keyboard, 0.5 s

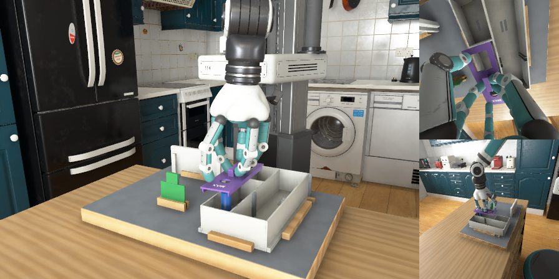R 44 194 569, -7 100 4, -22 3 -98, 77, tips 0 -64 146, 11 -4 147, 7 10 147, -37 51 147, -13 -4 149. Base. Camera 327, 0 25 97, 100 2 0

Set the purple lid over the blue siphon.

> d3 f13 s2 i1 e1 j2 x15
